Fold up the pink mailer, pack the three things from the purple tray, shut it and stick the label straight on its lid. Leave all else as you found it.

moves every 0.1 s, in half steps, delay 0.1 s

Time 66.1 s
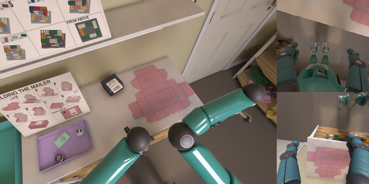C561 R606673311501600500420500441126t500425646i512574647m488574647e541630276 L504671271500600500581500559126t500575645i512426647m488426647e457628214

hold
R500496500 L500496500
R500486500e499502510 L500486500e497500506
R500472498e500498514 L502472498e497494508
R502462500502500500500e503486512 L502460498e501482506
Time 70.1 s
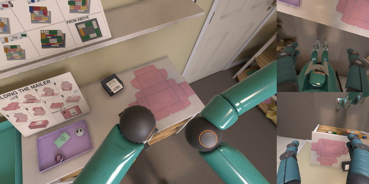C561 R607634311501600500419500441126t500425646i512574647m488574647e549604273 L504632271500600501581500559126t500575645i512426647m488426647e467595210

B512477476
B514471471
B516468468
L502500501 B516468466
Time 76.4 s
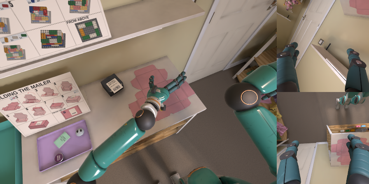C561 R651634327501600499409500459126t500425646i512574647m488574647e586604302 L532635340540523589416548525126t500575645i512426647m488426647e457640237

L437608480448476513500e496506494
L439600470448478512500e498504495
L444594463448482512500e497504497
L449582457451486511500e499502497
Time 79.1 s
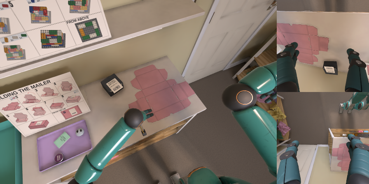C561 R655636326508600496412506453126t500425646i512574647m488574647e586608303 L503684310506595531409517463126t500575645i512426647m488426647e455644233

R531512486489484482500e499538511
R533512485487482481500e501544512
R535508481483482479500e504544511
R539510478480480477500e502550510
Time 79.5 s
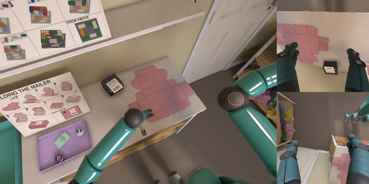C561 R662638323523597490420513442126t500425646i512574647m488574647e586616306 L503684310506595531409517463126t500575645i512426647m488426647e455644233

R539508476478476477500e505558509
R540502474474474475500e506560507
R540500470470474475500e506564505
R538498469465474475500e509570504 L500504500
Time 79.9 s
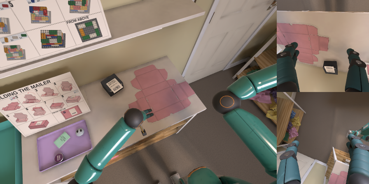C561 R672639316545587478436514424126t500425646i512574647m488574647e588632308 L503683310505595531409517463126t500575645i512426647m488426647e455644233

R538490469461472475500e513572501
R537486467456472476500e514576498
R533482467450472475500e516580494
R530476468445474475500e519584491
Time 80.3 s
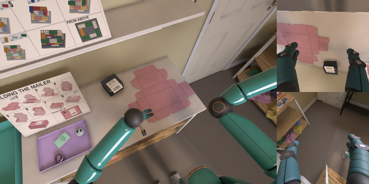C561 R680637310563571467453501412126t500425646i512574647m488574647e590644308 L503684310506595531409517463126t500575645i512426647m488426647e455643233

R525468470441476475500e526586488
R521456472438482472500e532588484
R514444478439488465500e541586482
R505430489443494461500e551586479
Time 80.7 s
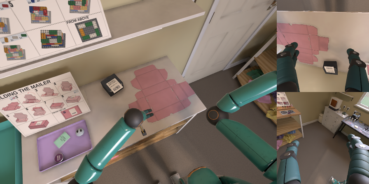C561 R686629303581539455466468411126t500425646i512574647m488574647e595662305 L503684310506595531409517463126t500575645i512426647m488426647e455643233

R490414502450498451500e566580480
R471398520459502435500e580576479
R447390539469502420500e595570480
R415390560476496408500e611562478
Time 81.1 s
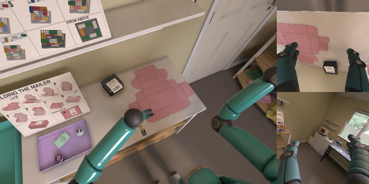C561 R684609303586488451452452427126t500425646i512574647m488574647e609679301 L503684310506595531409517463126t500575645i512426647m488426647e455643233

R386406580479488398500e623552473
R365438592473484395500e629544464
R356476594465484398500e632536457
R362516591456488405500e632528448
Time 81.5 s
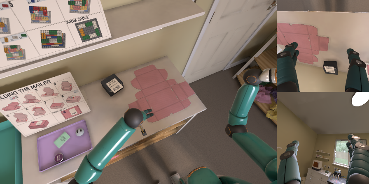C561 R659588320556424465432482429126t500425646i512574647m488574647e634691295 L503684310506595531409517463126t500575645i512426647m488426647e455643233

R375548581450498411500e627518439
R392570567449508419500e621506432
R409588555451518425500e617496428
R420604545453524426500e611486426
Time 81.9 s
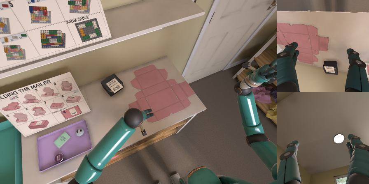C561 R630597339496400501429502429126t500425646i512574647m488574647e661695283 L503684310506595531409517463126t500575645i512426647m488426647e455643233

R431620535457528425500e605478425
R443634524460528424500e598468426
R453652516459526422500e592456428
R459670508457522421500e585446435
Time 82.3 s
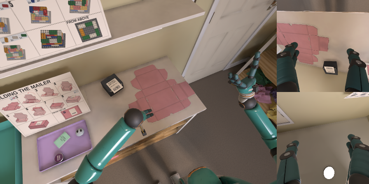C561 R613625348448423538423523441126t500425646i512574647m488574647e683691266 L503684310506595531409517463126t500575645i512426647m488426647e455644233

R464678506453516426500e568442457
R469662510449510439500
R467634518446504455500
R461604528442502473500
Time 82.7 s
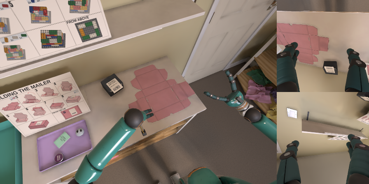C561 R605663350426477564433541438126t500425646i512574647m488574647e697681257 L503684310506595531409517463126t500575645i512426647m488426647e455644233

R451578535439502485500
R444554531440502492500
R444538527443502496500
R447530520447502496500
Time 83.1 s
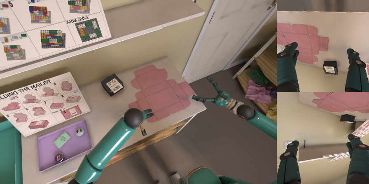C561 R595683356427516566437519425126t500425646i512574647m488574647e694677269 L503684310505595531409517463126t500575645i512426647m488426647e455644233

R450522512452502494500
R454518503453502492500
R461514498457504489500
R468510494460504486500
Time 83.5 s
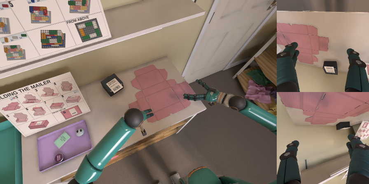C561 R584689359429543556435492425126t500425646i512574647m488574647e686673284 L503684310505595531409517463126t500575645i512426647m488426647e455644233

R471508491463504485500
R479504488465504484500e468466547
R484500486468506483500e472462542
R490494484471506482500e472464538
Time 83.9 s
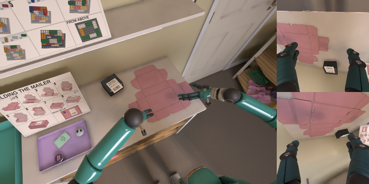C561 R578692357437564544430478432126t500425646i512574647m488574647e678668295 L503684310505595531409517463126t500575645i512426647m488426647e455644233

R495494482473506483500e473466534
R499492484477506483500e477466531
R500490485480506482500e476468529
R505486485482506483500e478468525
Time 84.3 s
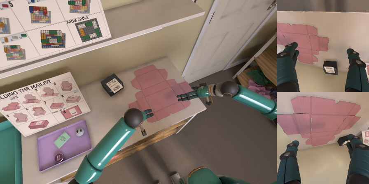C561 R577691353448579532424474440126t500425646i512574647m488574647e673660302 L503684310506595531409517463126t500575645i512426647m488426647e455644233

R507486485483508484500e481468522
R508488486485508484500e483472518
R509484489487506485500e484474517
R509484489489504486500e485476513
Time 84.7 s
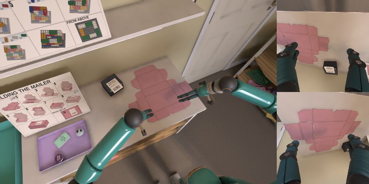C561 R579688350460589524418477448126t500425646i512574647m488574647e668653307 L503684310506595531409517463126t500575645i512426647m488426647e455644233

R508488488490504489500e486480511
R507488490493504490500e490482508
R508490493493504490500e492484507
R506490496494504493500
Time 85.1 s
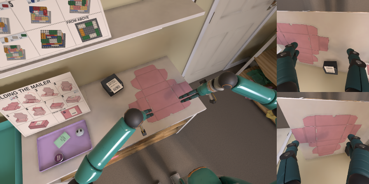C561 R581685347469593518414481453126t500425646i512574647m488574647e666648310 L503684310505595531409517463126t500575645i512426647m488426647e455643233

R504494495496502494500
R503496497
hold
R500498500
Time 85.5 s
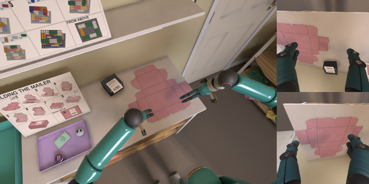C561 R582683346473595516412483455126t500425646i512574647m488574647e664646311 L503684310506595531409517463126t500575645i512426647m488426647e455644233

hold
hold
R490526542505500504500t500501500i500499500m500499500 L502524547507500503500t500498500i500502500m500502500
R481554586509500509500t500510500i500490500m500490500 L505548595515502505500t500490500i500510500m500510500
R477568602511500509500t500512500i500488500m500488500 L508558612520502505500t500488500i500512500m500512500
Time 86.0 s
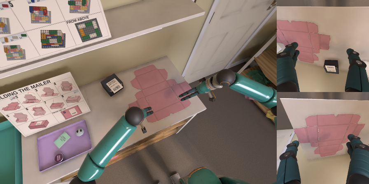C561 R581687352471594518413482454126t500426646i512573647m488573647e663648311 L503687316504594534408517464126t500574646i512428647m488428647e457645235

R476562601513500510500t500511499i500489499m500489499 L506554611522502506500t500489500i500511500m500511500
R477560597513500510500t500508499i500490499m500490499 L505556608522502506500t500492500i500511500m500511500
R477562597515500511500t500506500i500489500m500489500 L505556610523502506500t500494500i500511500m500511500
R476564601515500511500t500506500i500488500m500488500 L506556611523502506500t500495500i500511500m500511500
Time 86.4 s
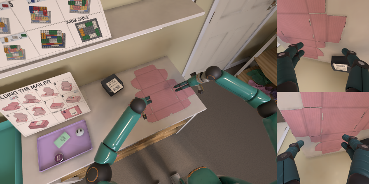C561 R576701374465590526414480452100t500440645i512557646m488557646e655655312 L504700341502588547407519468100t500560646i512443647m488443647e468652246

R478566596514500508500t500506500i500487500m500487500 L506558606522502506500t500494500i500511500m500511500
R485570566510500507500t500507500i500488500m500488500 L503568576515502505500t500493500i500511500m500511500
R491572533t500508500i500495500m500495500 L500570539t500492500i500504500m500504500
R496546514t500508500i500496500m500496500 L498546514t500492500i500504500m500504500
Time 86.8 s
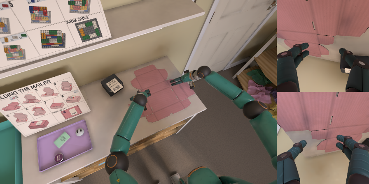C561 R573718392460586532416479451076t500449646i512542647m488542647e640663313 L505715361500582558406519473078t500551646i512456647m488456647e485660256

Rt500509500 Lt500491500i500504500m500504500
Rt500500501i500497500m500497500 L500502500502500501500t500502500i500501500m500501500
Rt500509500i500489499m500489499 L500502500t500496499i500507499m500507499
Rt500504500i500499500m500499500 Lt500499500i500501500m500501500
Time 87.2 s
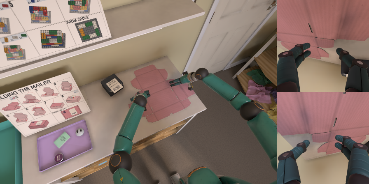C561 R573720392460585533416479451069t500454646i512540646m488540646e639664313 L505717361500581558406519473071t500547646i512459647m488459647e486660256

Rt500509499i500495500m500495500 Lt500496500
R500506500t500500499i500505501m500505501 L500504500t500496500i500502500m500502500
R500516500t500499500i500504500m500504500 L501520498t500488499i500509499m500509499
R500526500i500504500m500504500 L499532497t500499500i500501500m500501500
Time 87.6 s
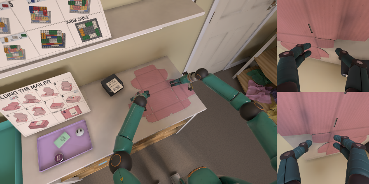C561 R573721392460585533416479451059t500461645i512537647m488537647e639664313 L505718361500581559406519473063t500542646i512462647m488462647e486661256

R499526497 L501528498t500501500i500497500m500497500
R499518497 L503520499
hold
Rt500499500
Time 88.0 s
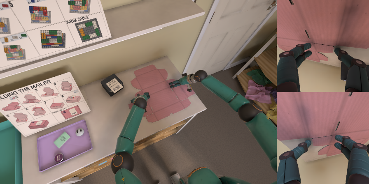C561 R572724392460585534416480450063t500459645i512540647m488540647e638665312 L505722361499581559406519473062t500540646i512461646m488461646e487663255

hold
Lt500502500
R500512496 L503506499
R496508489 L511504496
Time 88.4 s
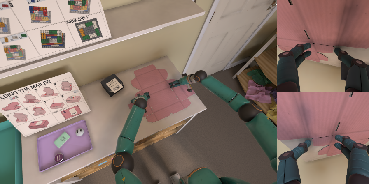C561 R572724392460585535415481450063t500459645i512540647m488540647e638666312 L505723361499581559405518473062t500540645i512461646m488461646e488663255

R493506477t500499501 L511502485
R489506457 L501502465
R486506443 L488502448
R484506438e536510488 L483502442e441508455
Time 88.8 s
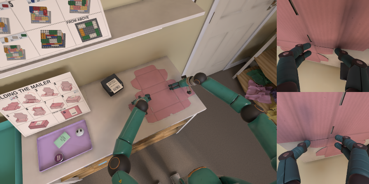C561 R570724386460585535416481450066t500457646i512540647m488540647e641667311 L506722356499581559405518473063t500541645i512461646m488461646e484664253

R486506439t500502500e531508490 L485502441e446506455
R485506441 L485502442e451506453
R485506441t500503500 L485502442e455506453
R484506438 L485502442t500502500e458506452
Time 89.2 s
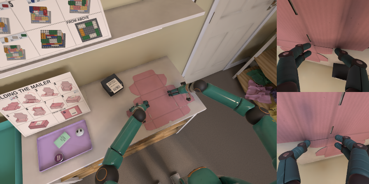C561 R567724372460585534416481450065t500458646i512540647m488540647e649669308 L503722342499581559406519473063t500541645i512461646m488461646e470667241

R484506438 L485502441t500502501e462504454
R484506440 L485504441
R485506441t500502500 L485504442
R485506441t500502500 L486504443
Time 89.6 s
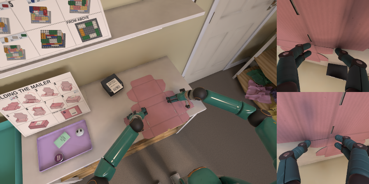C561 R564724361460585534416480450064t500458646i512540647m488540647e652671307 L500722331499581559406519473064t500542646i512461646m488461646e464667233

R486506439 L485504442t500501500
R484504438t500502500 L485504442t500500499
R484504440 L485504442
R484504440 L485504442
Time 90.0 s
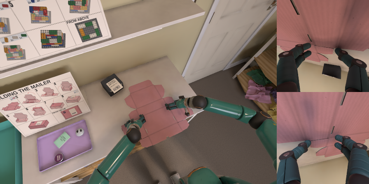C561 R560724348460585534416480450064t500459646i512540647m488540647e653674305 L497722319499581559406519473064t500542646i512461646m488461646e457667223

R486504449 L488502450
R493504472 L495502473
R498504490
R499504497499500502500 Lt500500501
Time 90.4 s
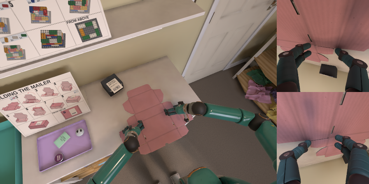C561 R558724340460585533416480450063t500459646i512540647m488540647e653676303 L495722310499581559406519473064t500542645i512461646m488461646e453666215

L500502500
Rt500501500 L500502500501500498500t500499501
hold
hold
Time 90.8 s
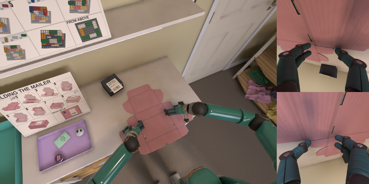C561 R558724340460585534416480450063t500459646i512540647m488540647e653676303 L495722310499581559406519473064t500541646i512461646m488461646e453666215

R505476489491504509500 L507482514493492497500
R513450475485506519500 L514462526481484493500
R528444458479510532500t500500499 L526466538471474491500
R542456438472514542500t500499500 L535488543461464489500t500500499
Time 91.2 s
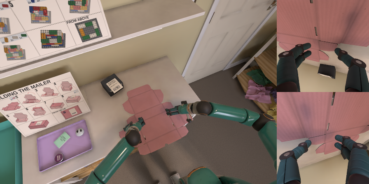C561 R561715334449582528417463457063t500460645i512540647m488540647e661675301 L497717315497588548411519459063t500541646i512461646m488461646e457663226

R549464428469516548500 L541496545458460487500
R545468426469516548500 L541496545458460487500
R532486416468516545500 L538498542458462487500
R520504404468514545500 L536500541461464489500
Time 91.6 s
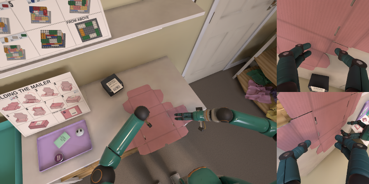C561 R568708320429567520430433476064t500459646i512540647m488540647e678677289 L505716323495598520426510433063t500541645i512461646m488461646e469661243

R513516394470514546500 L541516541470472493500
R513520389470516546500 L547536537480480495500
R498526400475514539500 L531546523490490498500
R476534418482510529500 L509544509
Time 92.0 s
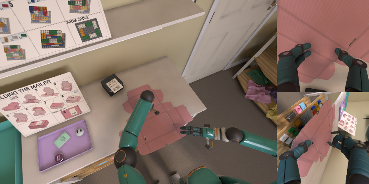C561 R571711296412544517455411502064t500459646i512540647m488540647e691685263 L515721331499600499441498420063t500541645i512461646m488461646e491658259

R454550442490504517500e463558432 L497532501
R444564463
R459550483 Lt500500501i500498501m500498501
hold
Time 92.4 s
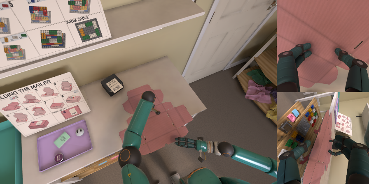C561 R561722284408535517466407508064t500459646i512540647m488540647e684697246 L516724331499600500441499419062t500541645i512462646m488462646e495659261

R497502501 Li500497501m500497501
hold
Li500496501m500496501
hold
R500498504 Li500496502
R499498506 Lm500496502
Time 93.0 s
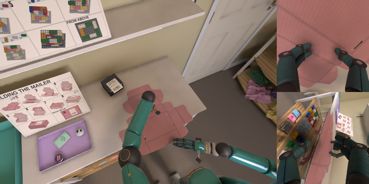C561 R560723284408536517465407508064t500459646i512540647m488540647e682699246 L515724331499600499441499419062t500541645i512462646m488461646e495659261

Lt500501501i500495502m500495502
hold
Li500494501
Lm500494501
R494500513
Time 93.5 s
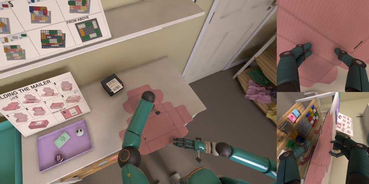C561 R560723284408536517465407508064t500459646i512540647m488540647e682699246 L515723331499600500441500419062t500541646i512462647m488462647e494659260

R483500536
R475488550499500497500 Li500493500m500493500
R477460540497500492500 Lt500502500
R482434529497502488500
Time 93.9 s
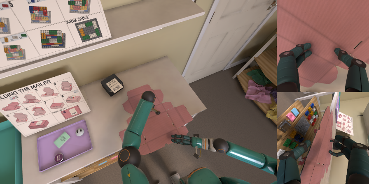C561 R557722290408536517464407508064t500459646i512540647m488540647e679700252 L515723331499600500441499419062t500540646i512461647m488461647e494659260

R484418526497502483500 Li500493501
R481412527497500479500 Lt500503500i500493501m500493501
R476414533496500476500e431492598
R472418542495500478500e422478612
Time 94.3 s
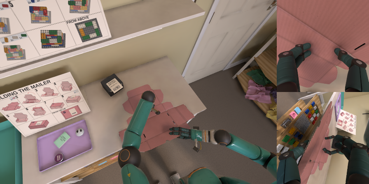C561 R553706296414548516453412511065t500458646i512540647m488540647e669702264 L515723331499600499441499419062t500540645i512461646m488460646e494659261

R470422550496500480500t500502500
R470430557497500483500 Lt500503501i500493501
R468436565499500488500t500503500
R468446565499500493500 Li500492501
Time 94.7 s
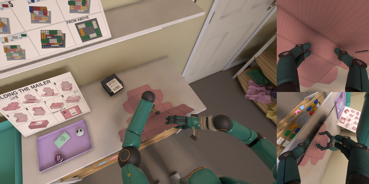C561 R546687309422561515440421514066t500457646i512540647m488540647e650691292 L515723331499600500441499419063t500540645i512460646m488459647e494659261

R474460556t500504500
R481476542 Lt500504501
R492490523
R503506495t500503499
